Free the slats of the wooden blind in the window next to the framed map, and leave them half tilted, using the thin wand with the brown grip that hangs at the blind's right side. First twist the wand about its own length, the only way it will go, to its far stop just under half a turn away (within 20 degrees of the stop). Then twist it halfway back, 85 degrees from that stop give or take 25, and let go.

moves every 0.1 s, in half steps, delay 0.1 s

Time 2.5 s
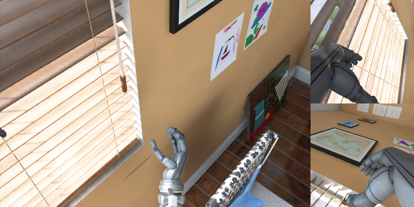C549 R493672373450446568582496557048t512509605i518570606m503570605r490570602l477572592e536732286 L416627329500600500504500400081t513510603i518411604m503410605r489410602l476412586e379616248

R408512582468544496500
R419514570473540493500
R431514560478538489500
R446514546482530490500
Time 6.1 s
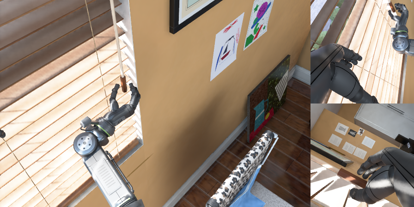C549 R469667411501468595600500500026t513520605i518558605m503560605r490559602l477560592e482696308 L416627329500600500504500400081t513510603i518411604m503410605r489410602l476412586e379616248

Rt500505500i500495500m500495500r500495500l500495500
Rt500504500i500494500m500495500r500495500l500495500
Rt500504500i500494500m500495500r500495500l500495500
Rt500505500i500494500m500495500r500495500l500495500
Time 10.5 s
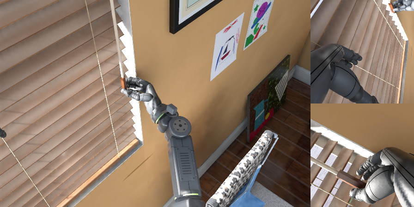C549 R471667412406467512513499599028t512519605i518560606m503559605r489561603l477557592e510694310 L416627329500600500504500400081t513510603i518411604m503410605r489410602l476412586e379616248

R496498491
hold
hold
hold
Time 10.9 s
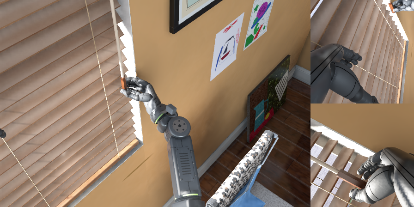C549 R470667412406468512513499599028t512519605i517560606m503559605r489560602l477561592e511695309 L416627329500600500504500400081t513510603i518411604m503410605r489410602l476412586e379616248

R499500494
hold
hold
R499498494498510500500
R500498492498520500500
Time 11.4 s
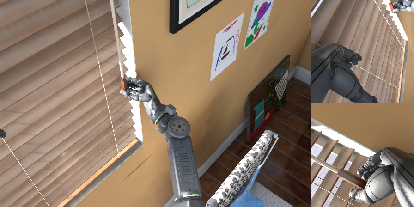C549 R470667412406468512513500599028t512519605i517560606m503559605r489560602l477561592e512696309 L416627329500600500504500400081t513510603i518411604m503410605r489410602l476412586e379616248

R498498489498538500500
R497496485500550500500
R493494482502558502500
R492496480504562503500e560440487
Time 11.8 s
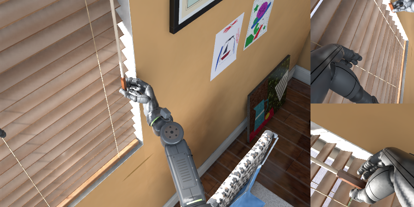C549 R470667412411469532533501594028t512519605i517560606m503559605r489560602l477561592e523700306 L416627329500600500504500400081t513510603i518411604m503410605r489410602l476412586e379616248

R495500483504564503500e529434498
R496506487500566500500
R496506491498566500500
R493502493498566500500
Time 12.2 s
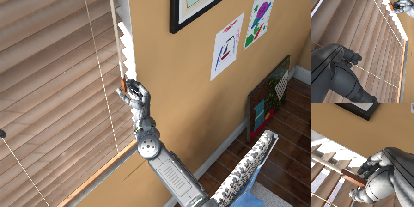C549 R470667410427466560564500577028t512519605i517560606m503559605r489560602l477561592e526691306 L416627328500600500504500400081t513510603i518411604m503410605r489410602l476412586e379616248

R491500492498566500500e433500521
R489498492498566500500e414520524
R489498494498566500500e398534520
R489498494498566500500e382534519
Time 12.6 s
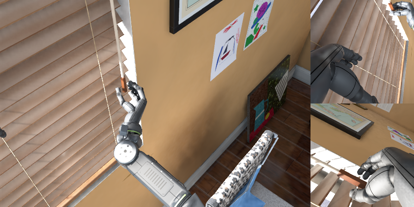C549 R470667410453467582587500550028t512519605i517560606m503559605r489560602l477561592e516692309 L416627329500600500504500400081t513510603i518411604m503410605r489410602l476412586e379616248

R489500496500568500500e363526512
R491500496500566500500t500505500i500495500m500497500r500497500l500497500e352512505
R491502496500558502500t500507500i500493500m500495500r500495500l500495500e356500494
R491504494498546502500t500507500i500492500m500495500r500495500l500495500
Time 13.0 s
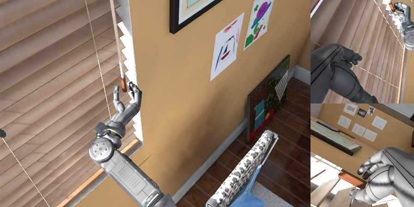C549 R469666411485467593599500516024t512521605i517558606m503558605r489559602l476560592e495695310 L416627329500600500504500400081t513510603i518411604m503410605r489410602l476412586e379616248

Rt500506500i500492500m500495500r500495500l500495500
R499502494498516500500t500506500i500492500m500495500r500495500l500495500
Rt500506500i500497499m500495500r500495500l501495500
Rt500506499m500500499r500495500l501495500
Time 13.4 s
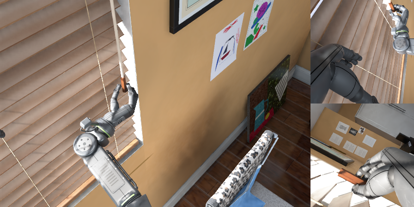C549 R469667410500467595600500500011t512528605i517552607m503552606r489552602l476553592e486694309 L416627329500600500504500400081t513510603i518411604m503410605r489410602l476412586e379616248

Rt501507498i500492498m501499499r500492500l500492500
R500500498500498500500t501513495i500488497m501497498r500498499
R500500498500492500500t502517493i499486495m501495498r501496498
R502500498500482500500t501515494i499488496m500496499r501495498e536528503
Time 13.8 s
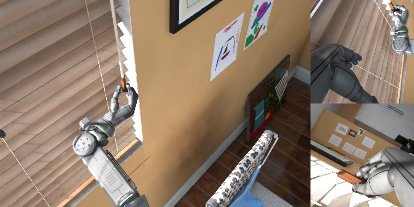C549 R469667410500468595600500500009t513529605i518551607m504551605r489549603l476546592e486694309 L416627328500600500504500400081t513510603i518411604m503410605r489410602l476412586e379616248

R505500497500470502500t501512496i499489497r501497499
R507500497500458500500t501512496i500488496
R509500498502452500500t501514495r501497499
R509498498502448500500t501516494i499487495
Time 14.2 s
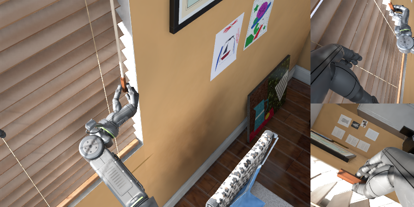C549 R469667410485468594599501516009t513529605i518550607m504551605r489549603l476545592e498700310 L416627328500600500504500400081t513510603i518411604m503410605r489410602l476412586e379616248

R507498497502448500500
R507498497500446500500t500516494i498488496
R506498499500446498500
R506498499500446498500
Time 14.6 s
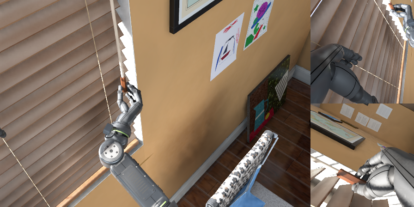C549 R469667411459468585590501544009t513529605i518550607m503551605r490549603l476545592e511704308 L416627329500600500504500400081t513510603i518411604m503410605r489410602l476412586e379616248

R506498499502448500500
R504498499502448500500
R504498501500448500500e549484489
R504498501500448500500
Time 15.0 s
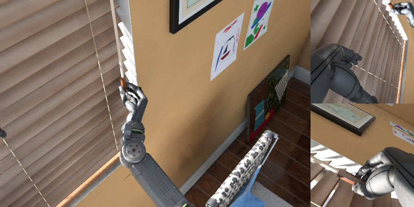C549 R470667411436467570574501568009t513529604i517551607m503551605r490550603l476545592e520705306 L416627329500600500504500400081t513510603i518411604m503410605r489410602l476412586e379616248

R504498501500448500500e534472494
R504498501500448500500r500496498
R504498503500448498500
R502498502500448498500e478492508
